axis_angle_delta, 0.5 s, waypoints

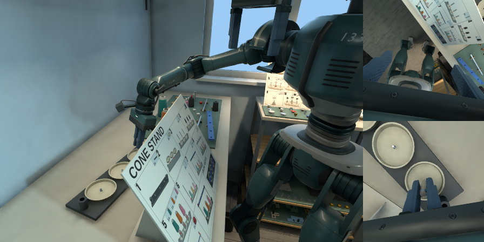R 540 -308 892, 24 5 -97, 21 -98 0, 12. L 352 -9 1257, 0 0 -100, 0 -100 0, 110. Base. Camera 689 350 1295, -40 -81 -42, -90 43 3

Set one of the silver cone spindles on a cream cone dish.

right position: -0.1 0.0 -0.7; rotation: 0.98 0.20 -0.03 0.5; gripper: 2.7
left position: 0.0 0.0 0.0
base: 0.0 0.0 0.0
